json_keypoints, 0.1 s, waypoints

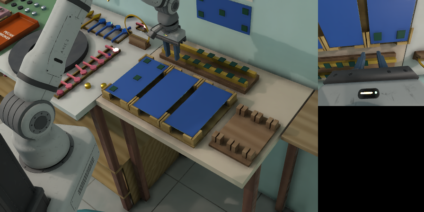R 589 -274 65, 0 0 -100, 45 89 0, 34. Base. Camera -527 -578 962, 67 23 -71, 22 -97 -11
{"arm": {"points": [589.0, -273.6, 185.3, 576.6, -297.9, 65.4, 600.9, -250.1, 65.2]}, "base": [0.0, 0.0, 0.000]}

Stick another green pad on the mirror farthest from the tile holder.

{"arm": {"points": [618.3, -318.3, 171.2, 605.9, -342.6, 51.3, 630.2, -294.8, 51.1]}}
